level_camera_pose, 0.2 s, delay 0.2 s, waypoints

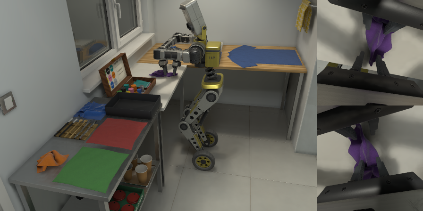R 18 928 2339, 17 98 -5, -27 0 -96, 35. L 95 927 2317, -17 98 4, 26 0 97, 35. Base. Camera 959, -3 48 88, 100 5 0
R505732835517598495473500404035 L524732829483598504526500597035 B500500500

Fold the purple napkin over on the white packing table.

R505728835517598495473500404040 L524728829483599504526500597040
